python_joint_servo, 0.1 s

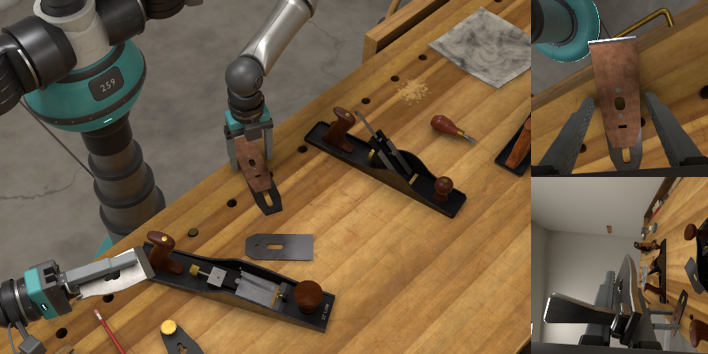R joints 99 81 -113 100 11 52 -19, 428 -193 264, 36 93 0, -1 0 -100, 12. L joints 85 67 -108 141 -110 76 -127, 250 185 18, 2 -2 -100, 40 92 -1, 64. Torso joints 272. Camera 927 -350 1080, -46 39 -79, 68 73 -4
right.servo_j([1.722, 1.420, -1.977, 1.751, 0.185, 0.900, -0.324])
right.gripper.move(0.012)
left.servo_j([1.481, 1.166, -1.884, 2.460, -1.925, 1.331, -2.211])
left.gripper.move(0.064)
torso.move(0.272)

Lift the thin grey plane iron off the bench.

right.servo_j([1.723, 1.420, -1.977, 1.751, 0.184, 0.900, -0.323])
right.gripper.move(0.000)
left.servo_j([1.481, 1.166, -1.884, 2.460, -1.925, 1.331, -2.209])
left.gripper.move(0.068)
